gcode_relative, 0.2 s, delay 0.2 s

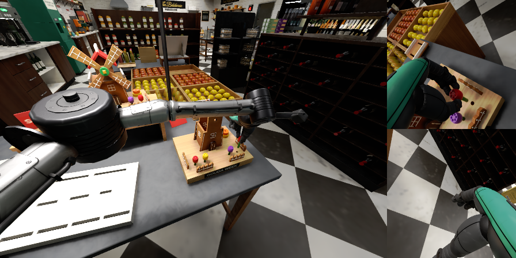R 278 -487 293, 1 0 -100, 78 -62 1, 96, tips 15 -12 123, 21 106 124, 4 106 125, -13 107 122, -28 104 102. L 508 -220 114, 2 -1 -100, -97 25 -3, 14, tips 16 -32 124, 24 -62 126, 6 -60 125, -10 -43 56, -22 -42 51. Base. Head -4 30. Camera 164 -7 448, 77 -7 -63, -8 -100 1

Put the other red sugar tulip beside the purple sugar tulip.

T2 G91 G1 X0.0 Y0.0 Z0.0 A0.0 B0.0 C0.0 S0.0
